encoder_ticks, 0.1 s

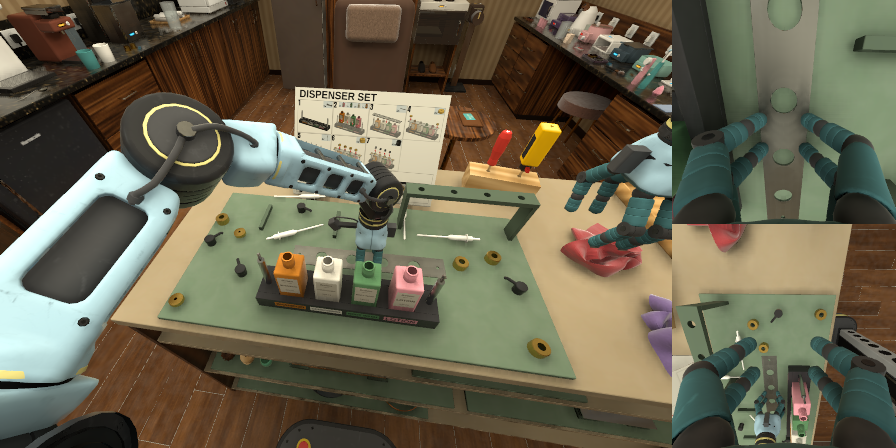R joints 142 65 -128 101 -69 97 30, 442 -348 257, 0 0 -100, -100 -1 0, 55, tips 19 -36 131, 19 35 131, -19 35 131, -19 -35 131. L joints 106 -2 -130 73 -58 59 61, 494 -20 28, 0 0 -100, 100 1 0, 34, tips 19 25 130, 19 -25 130, -19 -25 131, -19 25 131. Torso joints 697. Base. Camera 132 8 545, 66 9 -74, 13 -99 0
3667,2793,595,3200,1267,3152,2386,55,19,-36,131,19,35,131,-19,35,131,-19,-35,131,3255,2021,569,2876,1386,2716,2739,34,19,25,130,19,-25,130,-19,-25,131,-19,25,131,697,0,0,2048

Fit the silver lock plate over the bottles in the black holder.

3669,2795,595,3204,1267,3153,2388,56,19,-36,131,19,35,131,-19,35,131,-19,-36,131,3293,2036,588,2899,1398,2741,2741,19,19,10,126,19,-2,122,-19,-3,123,-19,3,123,697,0,0,2048
